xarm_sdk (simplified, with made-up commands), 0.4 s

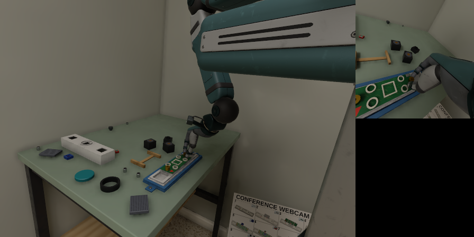R 371 5 839, 14 26 -96, 91 -42 2, 5, tips 12 32 124, 16 61 124, 6 44 70. Base. Camera -107 387 1133, 79 -55 -26, -55 -83 8
arm.set_servo_cartesian([371.3, 4.8, 838.5, 179.0, -16.8, 65.4])
arm.set_gripper_position(47)
arm.move_thumb(12.3, 32.1, 123.7)
arm.move_index(16.1, 60.9, 124.2)
arm.move_middle(6.2, 43.9, 70.5)
base.move(0.0, 0.0, 0.0)

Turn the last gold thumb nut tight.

arm.set_servo_cartesian([372.2, 7.8, 837.9, 178.9, 13.6, 108.3])
arm.set_gripper_position(64)
arm.move_thumb(11.0, 30.8, 123.8)
arm.move_index(16.1, 60.6, 124.7)
arm.move_middle(6.1, 43.9, 70.2)
